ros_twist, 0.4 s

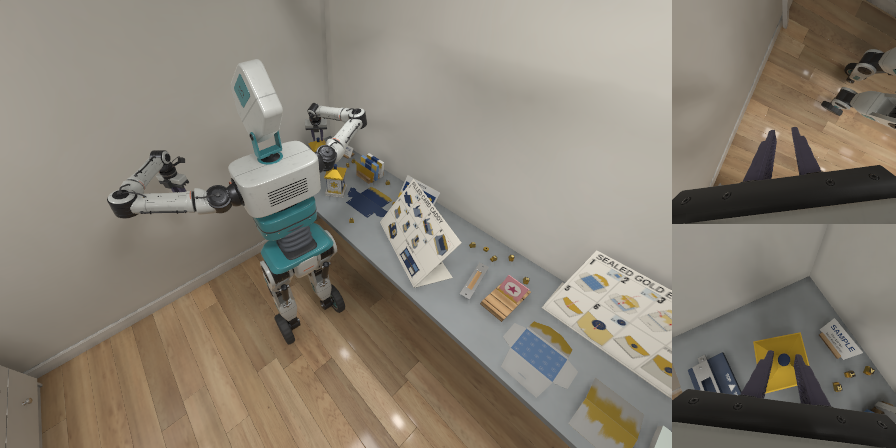R 562 -486 988, 36 -23 -90, -54 -84 0, 38. L 407 372 998, 0 -1 -100, -77 -63 0, 29. Base. Camera -889 291 1909, 59 -36 -72, -55 -84 -3

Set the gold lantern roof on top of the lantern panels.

right_twist: {linear: {x: -0.021, y: 0.013, z: 0.050}, angular: {x: 0.00, y: 0.00, z: 0.00}}
right_gripper: {position: 0.038}
left_twist: {linear: {x: 0.000, y: 0.000, z: 0.000}, angular: {x: 0.00, y: 0.00, z: 0.00}}
left_gripper: {position: 0.029}
cmd_vel: {linear: {x: 0.000, y: 0.000}, angular: {z: 0.000}}
